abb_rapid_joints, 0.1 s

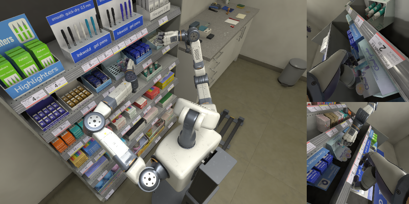R joints 83 46 -12 86 93 -80 -95, 594 -322 1405, 98 15 -14, -16 99 0, 23, tips 17 21 106, 16 74 108, 6 43 74, -10 40 66, -22 39 59. L joints 114 11 -98 86 26 -47 4, 695 -100 1275, 98 18 -7, -18 98 -4, 7, tips 18 -31 107, 18 -61 108, 6 -44 66, -10 -42 59, -21 -41 53. Torso joints 660. Base. Camera -150 353 1965, 50 -42 -75, -67 -74 -3
T_ROB_R: MoveAbsJ [82.5,46.4,-11.6,86.1,93.0,-80.0,-95.1], vmax, fine, tool0;
T_ROB_R: g_MoveTo 22.9;
T_ROB_R: Set_thumb [16.5,20.5,106.2];
T_ROB_R: Set_index [16.4,73.5,108.1];
T_ROB_R: Set_middle [6.1,43.3,74.1];
T_ROB_R: Set_ring [-9.6,40.5,66.2];
T_ROB_R: Set_little [-21.7,39.4,59.1];
T_ROB_L: MoveAbsJ [114.4,10.9,-97.7,86.4,25.5,-47.0,4.1], vmax, fine, tool0;
T_ROB_L: g_MoveTo 6.7;
T_ROB_L: Set_thumb [18.1,-30.7,106.6];
T_ROB_L: Set_index [18.3,-60.8,107.7];
T_ROB_L: Set_middle [6.1,-44.2,65.9];
T_ROB_L: Set_ring [-10.1,-41.7,58.9];
T_ROB_L: Set_little [-21.3,-41.2,53.2];
Set_torso [660.2];
Set_base [0.0,0.0,0.0];

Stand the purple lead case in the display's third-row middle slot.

T_ROB_R: g_MoveTo 23.4;
T_ROB_R: Set_thumb [16.2,20.6,107.0];
T_ROB_R: Set_index [16.2,73.5,108.1];
T_ROB_R: Set_middle [6.1,43.3,74.2];
T_ROB_R: Set_ring [-9.6,40.6,66.3];
T_ROB_R: Set_little [-21.6,39.4,59.1];
T_ROB_L: MoveAbsJ [114.5,10.8,-97.9,86.3,26.5,-47.0,3.7], vmax, fine, tool0;
T_ROB_L: g_MoveTo 3.3;
T_ROB_L: Set_thumb [17.0,-32.2,105.8];
T_ROB_L: Set_index [18.9,-56.1,105.1];
T_ROB_L: Set_middle [6.1,-43.9,65.2];
T_ROB_L: Set_ring [-10.2,-41.6,58.8];
T_ROB_L: Set_little [-20.8,-41.2,53.4];
Set_base [0.1,-0.2,0.0];
